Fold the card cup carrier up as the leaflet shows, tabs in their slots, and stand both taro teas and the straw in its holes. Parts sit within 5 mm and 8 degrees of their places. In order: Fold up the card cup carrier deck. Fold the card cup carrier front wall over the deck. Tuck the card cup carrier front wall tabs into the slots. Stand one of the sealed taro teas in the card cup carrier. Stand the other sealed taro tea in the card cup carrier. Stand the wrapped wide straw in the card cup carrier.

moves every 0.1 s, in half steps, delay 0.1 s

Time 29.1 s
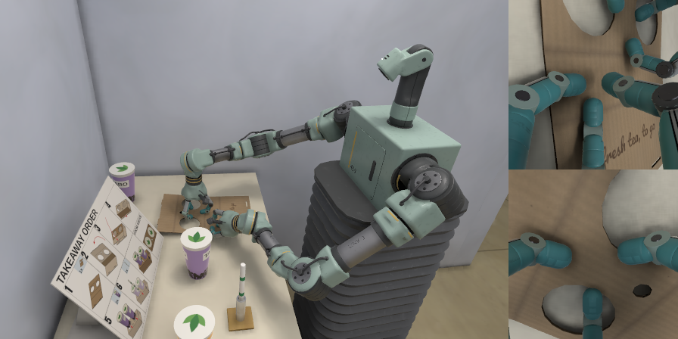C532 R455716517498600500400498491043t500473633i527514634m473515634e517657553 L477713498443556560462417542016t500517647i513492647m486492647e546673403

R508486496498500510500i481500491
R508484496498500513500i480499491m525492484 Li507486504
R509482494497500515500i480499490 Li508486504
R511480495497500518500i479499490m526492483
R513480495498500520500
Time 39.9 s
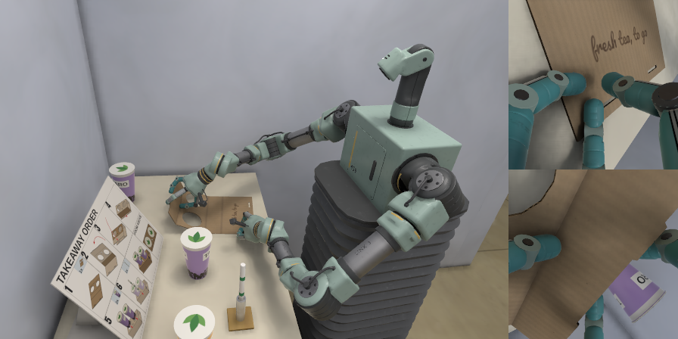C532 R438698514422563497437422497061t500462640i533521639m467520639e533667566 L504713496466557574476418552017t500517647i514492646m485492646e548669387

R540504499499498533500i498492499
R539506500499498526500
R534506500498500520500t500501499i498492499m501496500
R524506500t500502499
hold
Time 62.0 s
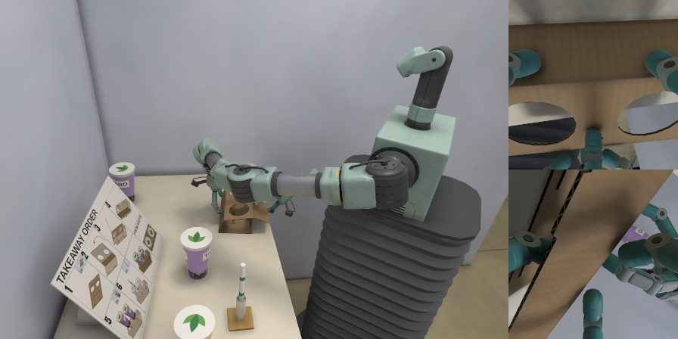C532 R513700518410543497457410499046t500469633i526515633m473515632e623690558 L487701520531595511449506586096t500555647i548472647m450471647e504635453

R507498500501500491500 Lm503501500
R517502500501500484500e484490513
R529504501501500474500 Lm504501500
R539506500501500467500
R542506500502500462500 Lm504501500
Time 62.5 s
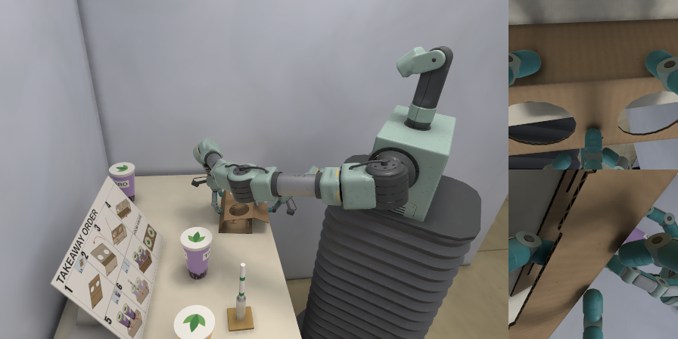C532 R516701518415553497447415498045t500470632i526515633m473515632e620689560 L487701520531595511449506586096t500555647i548472647m450471647e504635453

R544508499501500460500 Lm504502500
R543508501501500457500 Lm505502500
R544510504500500454500
R541514507503500451500
R540520509502500448500
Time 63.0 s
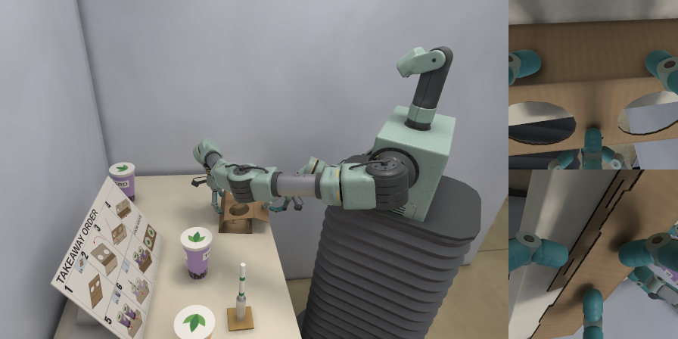C532 R523704519431572497428430498045t500470632i526515633m473515632e616687560 L487701520531595511449506586095t500555647i548472647m451472647e504635453

R534524511502500448500
R528530512502500448500 Lm505502500
R518534513502500448500
R509536511503500451500 Lm504502500
R500536510502500455500
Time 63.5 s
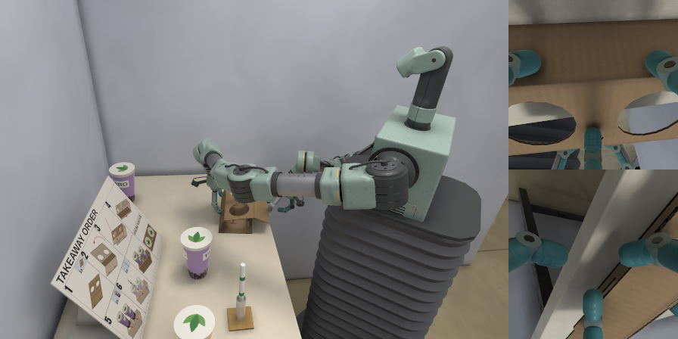C532 R531711521462593499407462497045t500470632i526515633m473515632e604682560 L487701520531595511449506586094t500555647i548472647m453472646e504635453

R488530506501500464500
R476522503501500474500 Lm501501500
R468514500 Lm499500500
R465506498 Lm498499500
R462500498 Li499500500
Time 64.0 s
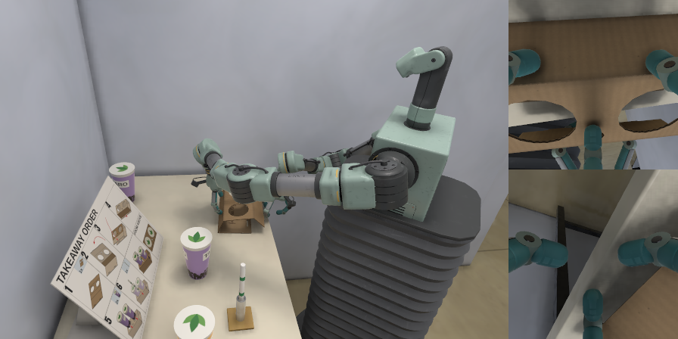C532 R528717522482598499402482497044t500470632i526514633m473515632e595679557 L486701520530595511449506586093t500555647i549472647m456474646e503635452

R462496498i500502500 Lm497499500
R462494498500500510500i500503500 Lm497498501
R465490498499500519500 Li497499500m497499500
R470488498498500530500i500504500 L504498501500500500500m498499500
R474486499499500533500m501502501 Li496499500
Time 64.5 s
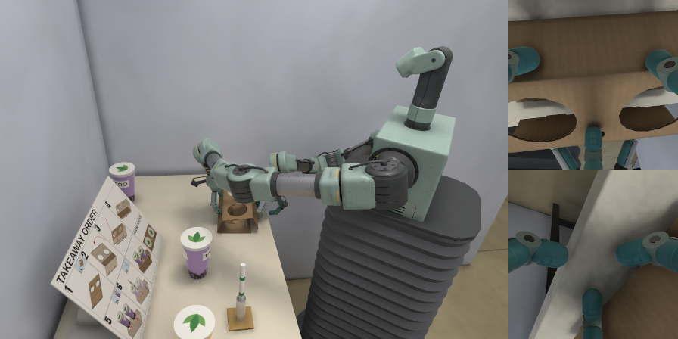C532 R521716522478597499403478497044t500470632i526513632m473514632e593679555 L486701520530595511449506586096t500556647i550473646m452473647e503635452

R483488500499500526500i500505501
R488490499500500517500 Li495499500
Ri501505501
Ri501505501 Lt500499500i494498500
Ri501506501m500503500
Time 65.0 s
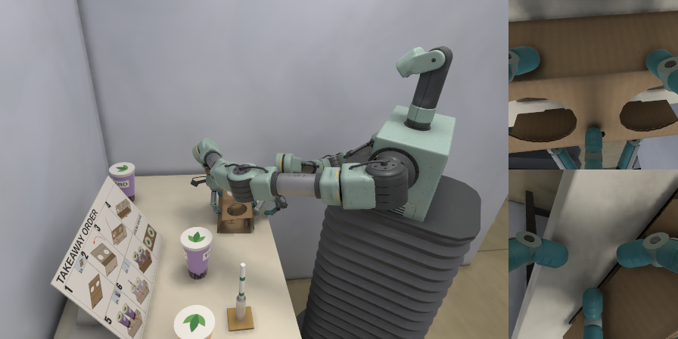C532 R517715522465594499407465496043t500470632i526514632m474514633e597681555 L486701520530595511450506586096t500556647i550473646m452473646e503635453

L509500501i493498500
Lm500499501
hold
Ri501505501 Lt500499500i492498501
R497496500 Li492498500
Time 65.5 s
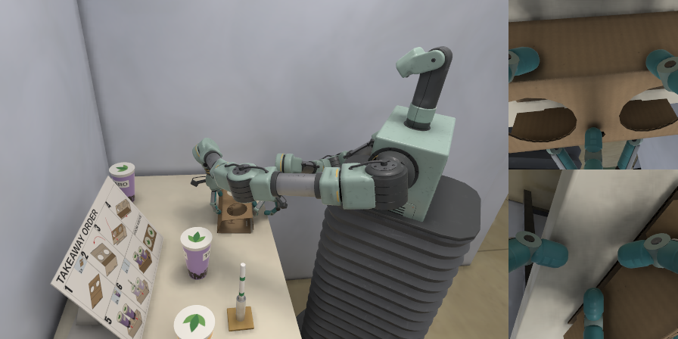C532 R517715522464593499407464496044t500470632i526515632m474515633e597681555 L486701520530595511450506586096t500556647i550473646m452472647e503635453

R493496503500500500500m499502500 Li491498500
R487496505500498500500 L507502500t500497500i493501500m504502500
Ri502505501 L507506500t500496500i493502500m505503500
R489494505 L507508500
R493494503i501505501 Li493502500m506502500
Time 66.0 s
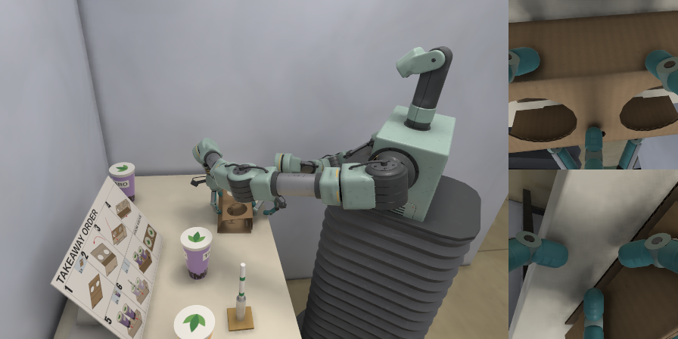C532 R516715522464593498407464495044t500470632i526515633m474515632e596680555 L486701520530595511450506586095t500555647i550473647m452473647e504635453

hold
hold
R497494500
Rm498502501 Li494501500m505502500
Lt500497500
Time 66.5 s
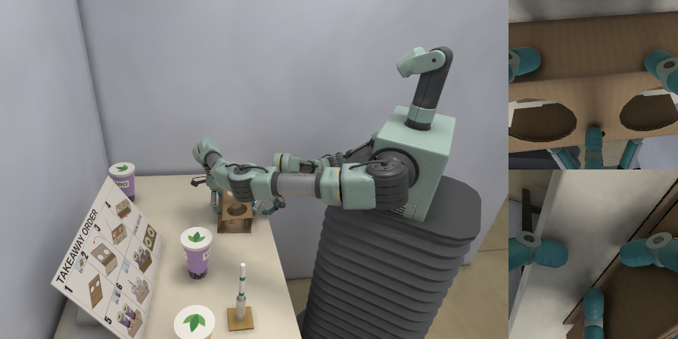C532 R515715522464593498407464495045t500470632i527516633m474515632e596680555 L486701520530595511449506586095t500555647i550473646m452473647e504635453

Lt500498500i495501500m504502500
R499494502i500504500 L508512499
R498494503499500502500 L508516499i496500500m503501500
Ri499504500 L508518499500500507500t500499500
L508518499500500510500m503501500e499504494
L506516499499500512500i497499500
R494492501 L501512498m503501501
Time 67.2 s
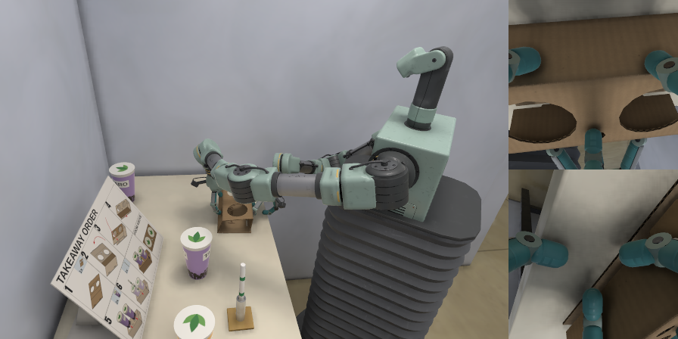C532 R516715523464593498407464494045t500470632i526515633m473514633e596680555 L486702520527596511449505586096t500555646i549474646m451472646e503635452

R493494500i500504500 L497512498i498499501
R490494500 L495510497499500502500m503501501
R490494500 L494510498498500499500
R491494499m500503500 L495508497
Li497500500m504502501
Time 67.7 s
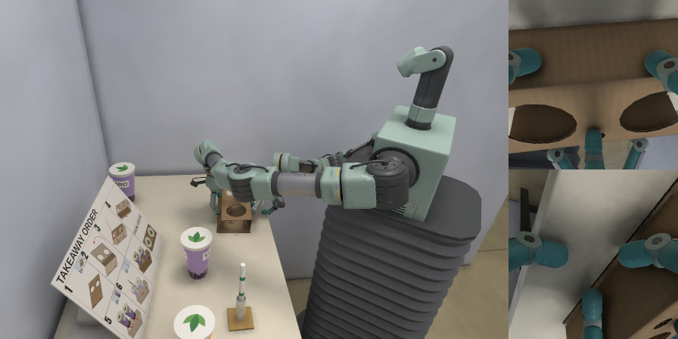C532 R514715523464593498407464494045t500470632i526515632m473515633e595680555 L484703520527596511449505586096t500555646i549473647m450471646e504635454

Lt500498500i496501500m506503501
Rm500503500 L504508498
hold
R498494499500500500500m500503500
Lm505503501
Ri501503501 Li497500500m505502501
L504508498499502509500t500499500
R500494500 L504510498500502514500
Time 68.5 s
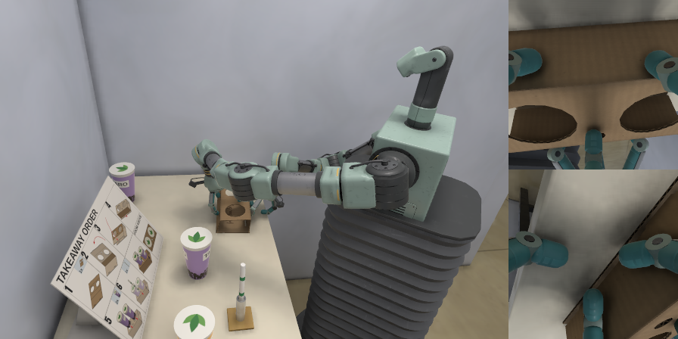C532 R514715523464593498407464494045t500470632i526516633m473515632e595679555 L484703520528596511449505586095t500554646i548474647m450471646e504635454

L504510498499500516500i498500500
L502512497499500516500m505502501
R497496500i501502500 L500514497m504502501
L495516497
R494496501 L492516497
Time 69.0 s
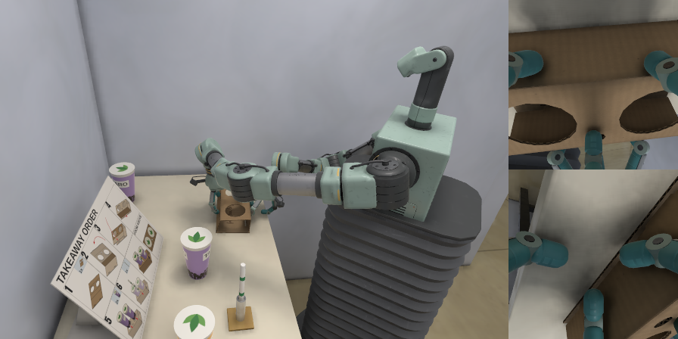C532 R514715523464593498407464495045t500470632i526516633m474516632e595679555 L484702520522597511449502586095t500554646i547474647m449471645e503634452

R493496500m500502501 L491516496t500502500i501499500m505502502
Ri500501500 L491514496m507503502
Lt500501500
Lm509504503
Lm511505503
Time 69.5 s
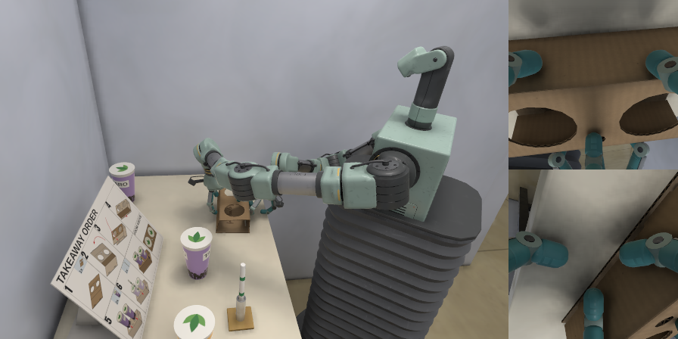C532 R513715523464593498407464495045t500470632i527516633m474515633e595679555 L482703520522597511449502586098t500555646i547473647m446470645e504634454

Lm512505503
R500498500 L501498498500500500500m513506503
Lm514506502
Lm514506502
Ri500499500 L501502498
